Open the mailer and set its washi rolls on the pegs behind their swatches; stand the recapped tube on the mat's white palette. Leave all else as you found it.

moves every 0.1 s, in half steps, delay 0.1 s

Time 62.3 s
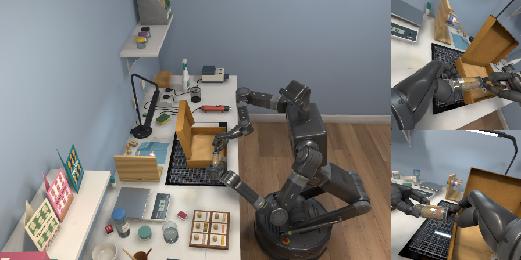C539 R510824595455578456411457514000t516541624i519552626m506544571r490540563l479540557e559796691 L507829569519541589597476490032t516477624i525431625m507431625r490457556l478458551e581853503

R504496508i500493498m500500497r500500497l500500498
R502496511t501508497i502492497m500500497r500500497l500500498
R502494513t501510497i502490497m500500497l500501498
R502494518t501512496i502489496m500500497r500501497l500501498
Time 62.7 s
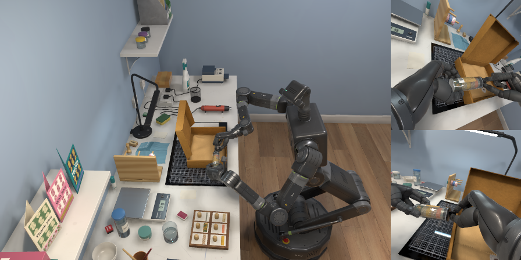C539 R510824596455578456411457514000t516540624i517551626m506544567r490540559l479540554e560796692 L507829570520541589596476490032t516477624i525431625m507431625r490457556l478458551e580853503

R502494520t500514495i501487495m500500497l500501498
R504494518m500501498l500501498
R504494518t501509497i501492497m500501498r499501499
R504494518t501507498i501494498m500501499
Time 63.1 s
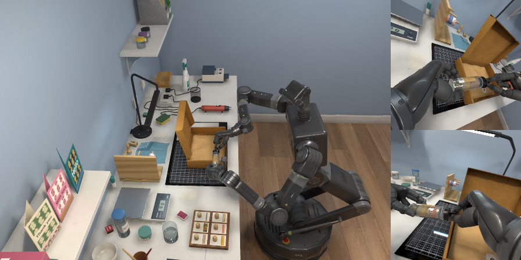C539 R510823599455578456411457514000t515541624i517551625m506544563r490541557l478541552e561796695 L507829569519541589597476490032t516477624i525431625m507431625r490457556l478458551e581853503

R503496516m500500501r500502500
hold
Rt502507498l501500501
hold
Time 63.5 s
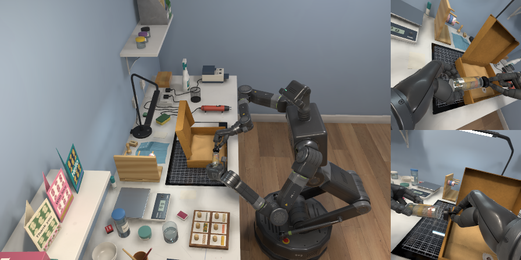C539 R510823601455578456411457514000t515540624i517552626m506545564r490543557l478542551e563796698 L507829569519541589597476490032t516477624i525431625m507431625r490457556l478458551e581853503

hold
R501498523498502487500e513486519 L502518507495498509500
R499498548496506473500e525476538 L500542513487498519500
R498498569495508465500t501508497i501492497e537472553 L501562517481498525500
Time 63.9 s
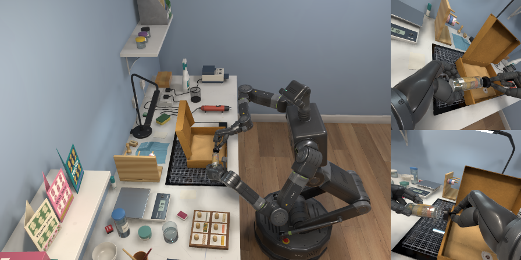C539 R510823604459580456409461515000t515540624i517552626m506545564r490543557l479542552e564795698 L507832570517543588597479492032t516477624i525431625m507431625r490457556l478458551e581853503

R500500574494506462500t501507498i501493498e542476552 L502564520478498526500
R498500575494506462500e542480550 L502564520480498523500
R498500575494506462500t502509497i502492497e542478544 L502562520483498518500
R498502573494506460500t502507498i501493498 L502556518486500510500
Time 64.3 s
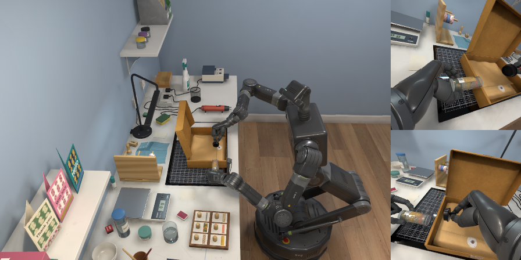C539 R510824618478586454403486521000t515540624i517552626m506545564r490543557l479542552e571791708 L506845573508557582600494494032t516477624i525431625m507431625r490457556l478458551e587858504

R498500573494506460500t502508497i501493497 L502546518490500505500
R498502567496506463500t501507498 L501526515489500502500
R499502559496506469500i501493498 L502508513487498502500
R500500536496504480500 L501490509482498502500
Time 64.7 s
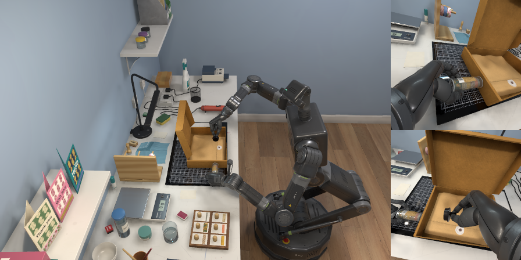C539 R510824631498587451404512525000t515541624i517552625m506545564r490543557l479542552e578788715 L506853576506564577600497495032t516477624i525431625m507431625r490457556l478458551e590860506

L504484508480500502500
R504498501 L503478503475502506500
R502498501 L503476503471502511500
L504472506469504517500
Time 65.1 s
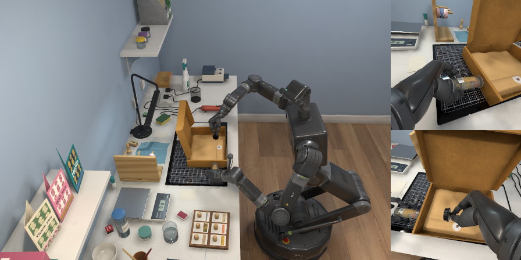C539 R511825635503587450405518526000t515540624i517551626m506545564r490543557l479542552e580788716 L506851577504575566600499495032t516477624i525431625m507431625r490457556l478458551e586857506

L506472508468506519500
L505472510468508521500
L504474512466510520500
L504476514465510522500
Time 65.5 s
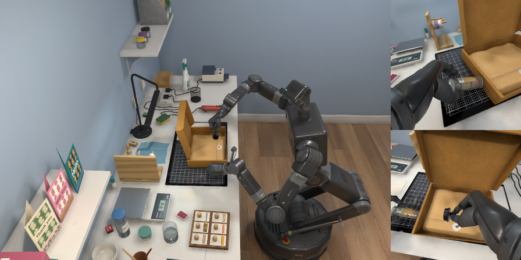C539 R511825635503587450405518526000t515540624i517551626m506545564r490543557l479542552e580788716 L507847578495587548599511490031t516477624i525431625m507431625r490457556l478458551e580853506

L506478515466512520500
L506480515466512518500
L505480516466514518500
L504484518466514518500
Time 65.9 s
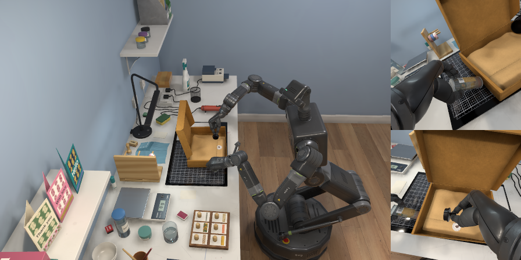C539 R511825635503587450405518526000t515540624i517551626m506545564r490543557l479542552e580788716 L507843580486595527596520478031t516477624i525431625m507431625r490457556l478458551e573848507

L506484519466514518500
L508486522465516516500
L507486523466518514500
L504490525468516513500
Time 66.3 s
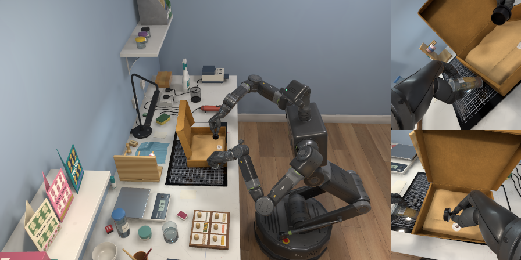C539 R511825635503587450405518526000t515540624i517551626m506545564r490543557l479542552e580788716 L507841583477597506590524463031t516477624i525431625m507431625r490457556l478458551e567844510

Rt502508497i501494498 L504492525471516511500
L504494525476512509500
L505494523481510506500
L505496523485508506500
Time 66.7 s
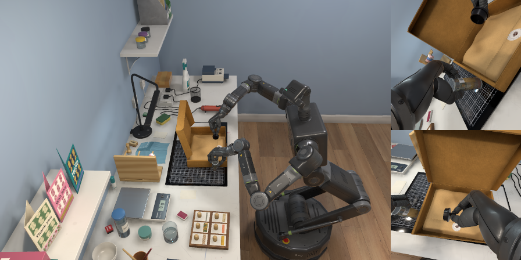C539 R511825635503587450405518526000t515540624i517551625m506545564r490543557l479542552e580788716 L508840587470595491584522451031t516477624i525431625m507431625r490457556l478458551e561839514

L505496523485508506500
L505498523486508504500
L503496522486510504500
L505498523482512504500
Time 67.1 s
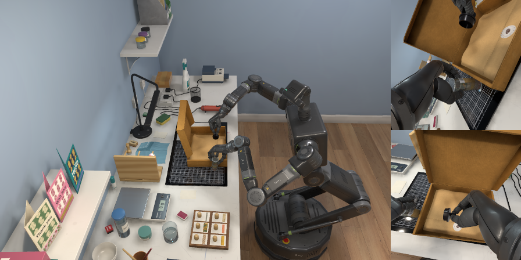C539 R511825635503587450405518526000t515539624i517551625m506545564r490543557l479542552e580788716 L508839591466592482581519444031t516477624i525431625m507431625r490457556l478458551e558837518

L505500523475516506500
L506500521470518507500
L506500515471518505500
L504502508473516504500
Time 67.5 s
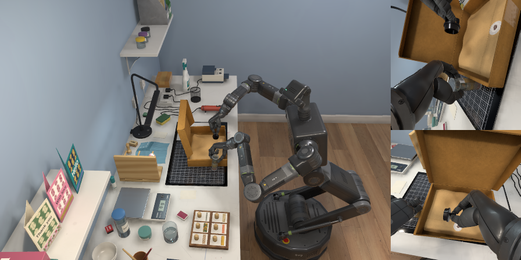C539 R511825635503587450405518526000t515539624i517551625m506545564r490543557l479542552e580788716 L508839595460587470573511433031t516477624i525431625m507431625r490457556l478458551e554834523

L503502503476514502500
L502500501485510501500
Rt503509497i501496499 L503498499
hold
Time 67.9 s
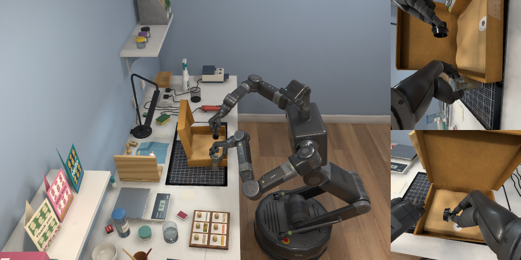C539 R511825635503587450405518526000t515539624i517550625m506545564r490543557l479542552e580788716 L508840596456581462567502426031t516477624i525431625m507431625r490457556l478458551e552831525

hold
hold
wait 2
R503498497 L501498496
hold
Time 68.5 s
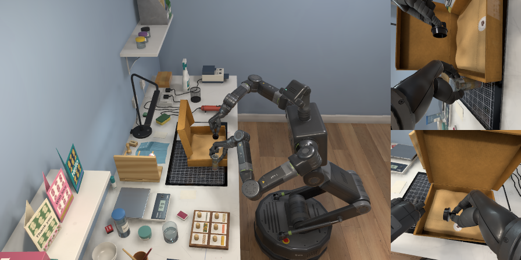C539 R511825635503587450405518526000t516540624i517551626m506545564r490543557l479542552e580788716 L508840596456582462567502426031t516477624i525431625m507431625r490457556l478458551e552831524

hold
R501498496
hold
hold
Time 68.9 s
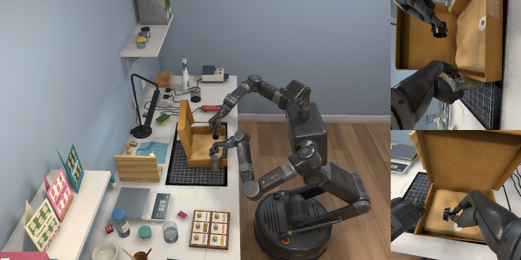C539 R511825635503587450405518526000t516540624i517551626m506545564r490543557l479542552e580788716 L508840596456582462567502426031t516477624i525431625m507431625r490457556l478458551e552831524

hold
L502498494497500501500
L502498488495498503500
L501498479493498502500
L500498475493500502500
L500498468
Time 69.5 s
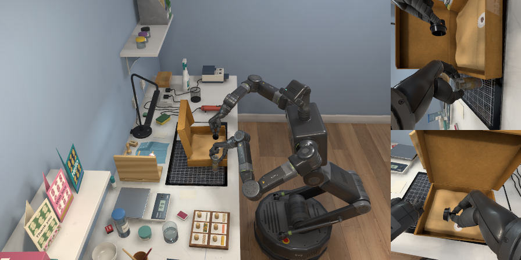C539 R511825635503587450405518526000t516540624i517551626m506545564r490543557l479542552e580788716 L508840594456580460568501427031t516477624i525431625m507431625r490457556l478458551e552830523

L500498462
L499498460
L499498460503500499500
L500496464504500499500
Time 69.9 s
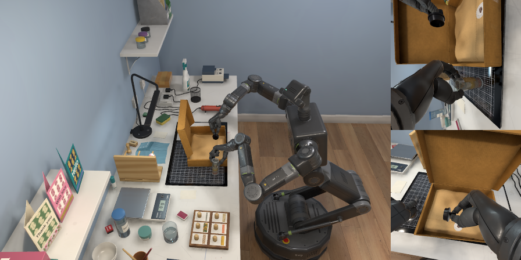C539 R511825634503587450405518526000t516540624i517551626m506545564r490543557l479542552e580788716 L508840587455579458568500426031t516477624i525431625m507431625r490457556l478458551e554830517

L499494470506500500500
L499478483
L500460494
L502438501e478466509
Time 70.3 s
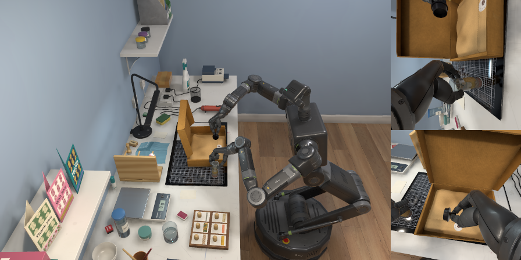C539 R511825634503587450405518526000t516540624i517551626m506545564r490543557l479542552e580788716 L507839581455581461568502426031t516477624i525431625m507431625r490457556l478458551e556830511

L502424501e472458514
L504418499e471454516
L503416499503500499500
L503422497509500499500
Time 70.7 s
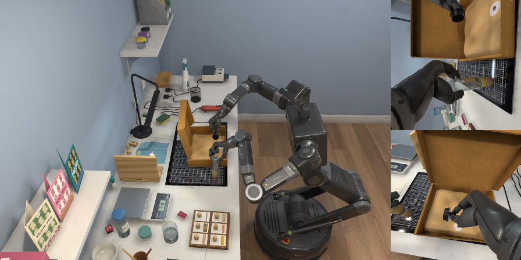C539 R511825634503587450405518526000t516540624i517551626m506545564r490543557l479542552e580788716 L508825581455581461567502426031t516477624i525431625m507431625r490457556l478458551e551823514

L502430494517498499500
L501454490530498498500
L500476487541498497500
L499492483548498495500
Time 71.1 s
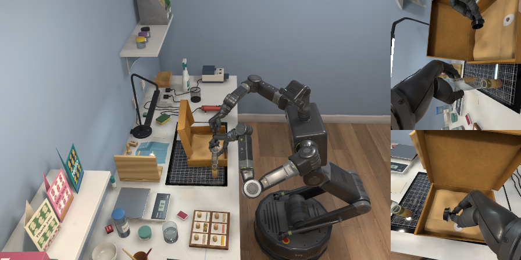C539 R511825635503587450405518526000t516540624i517551626m506545564r490543557l479542552e580788716 L508813581456585470568510427031t516477624i525431625m507431625r490457556l478458551e550818515

L499494483550498496500
L499496483550498496500
L502500488549500498500
L503506492549500498500
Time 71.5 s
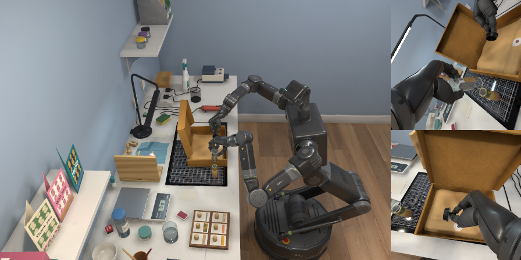C539 R511825634503587450405518526000t516540624i517551626m506545564r490543557l479542552e580788716 L507812579459591499569530435031t516477624i525431625m507431625r490457556l478458551e556827508

L501514498550500496500
L501518503550498496500
L501522504550498496500
L503522505550498496500
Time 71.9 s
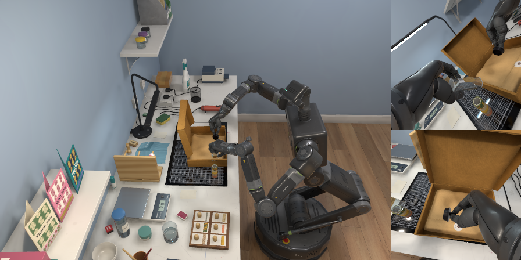C539 R511825634503587450405518526000t516540624i517551626m506545564r490543557l479542552e580788716 L507814580462588529571548448031t516477624i525431625m507431625r490457556l478458551e566840504

L503522505550500496500
L503524509549500498500
L502528513547500497500
L502532524548500495500
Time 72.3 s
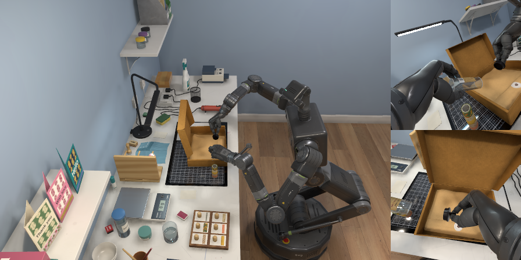C539 R511825634503587450405518526000t516540624i517551626m506545564r490543557l479542552e580788716 L508818582464574557572561468031t516477624i525431625m507431625r490457556l478458551e580853505

R501498498 L504536533551500494500
R500498487 L505540542550500496500
R500500475 L504540546548498495500
R499502466502500501500 L504538544544500496500
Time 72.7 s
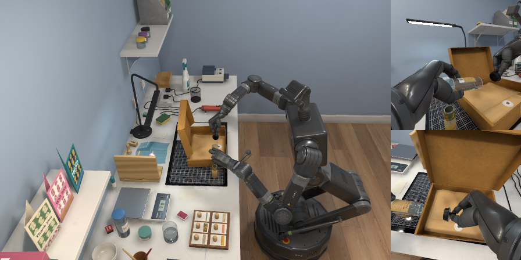C539 R511825634503587450405518526000t516540624i517551626m506545564r490543557l479542552e579788715 L508824589466552578575566489031t516477624i525431625m507431625r490457556l478458551e593865513

R497502465 L505530535535500497500
R499500477 L504516520522500499500
hold
hold
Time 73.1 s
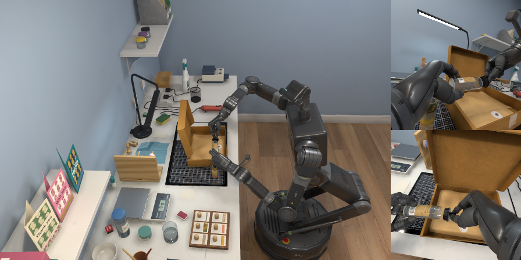C539 R510825628503587451405518526000t516540624i517551626m506545564r490543557l479542552e575788712 L509830596467533589576564505031t516477624i525431625m507431625r490457556l478458551e601870521

R503498499500498500500 L503498499
hold
hold
hold
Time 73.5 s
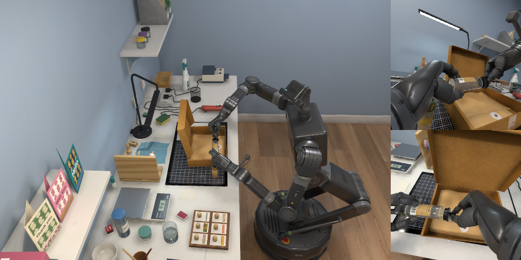C539 R510826628504587451405518525000t516540624i517551626m506545564r490543557l479542552e575788712 L509830597467532589576564506031t516477624i525431625m507431625r490457556l478458551e601870521

R501498498499514502500e499488497
R499500497499528504500
R504500495503536505500
R509498492507538504500
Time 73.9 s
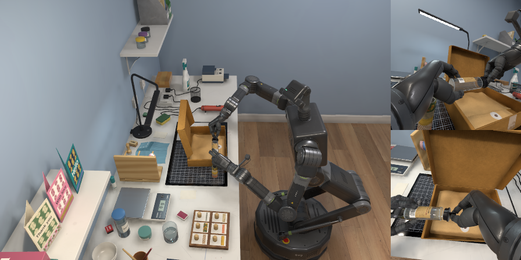C539 R510826627498587450407517533000t516540624i517551626m506545564r490543557l479542552e574786711 L509830597467532589576564505031t516477624i525431625m507431625r490457556l478458551e601870521

R510496489508532503500 Li496520494m499518493
R510496489506524502500t502509497i501494498
R510498491i500495498
R509496492500500500500t502508497
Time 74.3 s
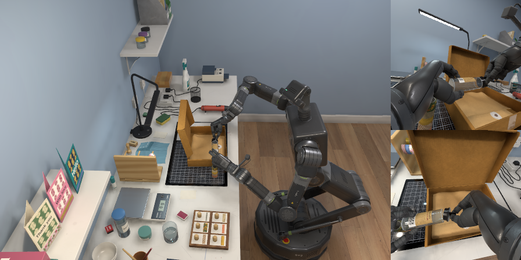C539 R510826626486588455416514553000t516540624i517552626m506545564r490543557l479542552e570784706 L509830596467532589576564505031t516477624i524431625m507431625r490457556l478458551e601870521

R504496495496484499500
R497498497494472498500 L502498501
R492502497493466496500
R491502497493466496500
